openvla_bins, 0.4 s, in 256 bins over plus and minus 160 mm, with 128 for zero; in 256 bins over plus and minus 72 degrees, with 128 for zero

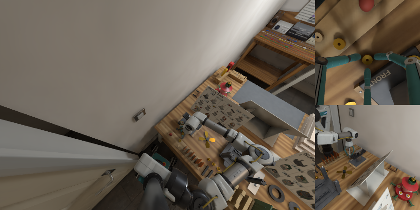R 243 266 984, 1 47 88, 44 -79 42, 34, tips 0 -24 199, 20 12 199, -20 11 199. Base. Camera 1023, 0 -47 -88

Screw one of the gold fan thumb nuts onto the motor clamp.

128 131 134 128 128 128 51 128 128 128 128 128 128 128 128 128 128 128 128
